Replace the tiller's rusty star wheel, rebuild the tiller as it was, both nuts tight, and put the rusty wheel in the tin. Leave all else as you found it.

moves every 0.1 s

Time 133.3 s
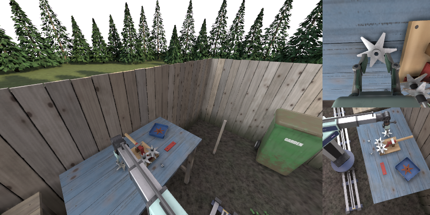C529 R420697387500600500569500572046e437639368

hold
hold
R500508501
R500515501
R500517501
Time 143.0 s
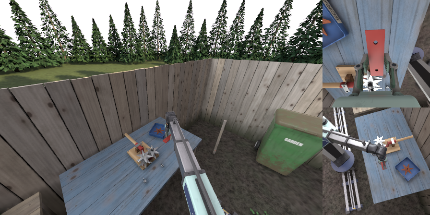C529 R515673430500600500573500431039e519618405

R445489458
R442495456
R442498456
R442499456
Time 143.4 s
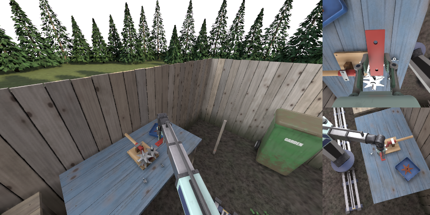C529 R498670417500600500573500431039e504616392

R442499456
R441500455
R442502456
R452503463
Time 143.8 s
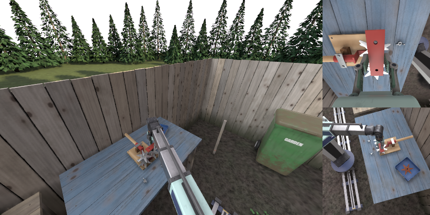C529 R480670403500600500573500431039e489616380

R469503476
R485501488
hold
hold
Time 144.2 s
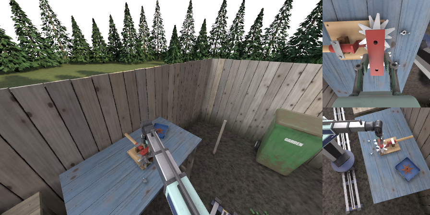C529 R472671397500600500573500431039e482616374

hold
hold
R500502500
R500505500
R500509500
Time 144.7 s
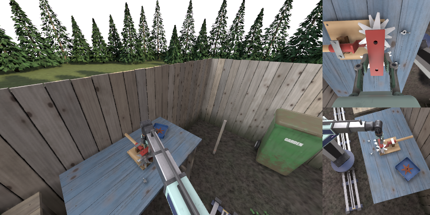C529 R472672397500600500573500431039e482617374

R500513500
R500515500
R500515500
R500512500
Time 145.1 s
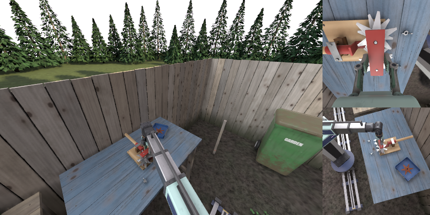C529 R472676397500600500573500431039e482621374

R500508500
hold
hold
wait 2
R500500500500500500519
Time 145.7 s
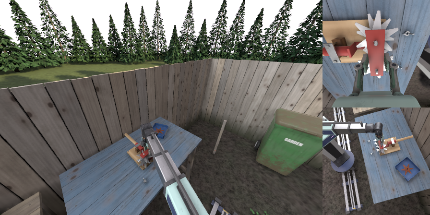C529 R472678397500600500573500431039e482622374

hold
hold
hold
hold
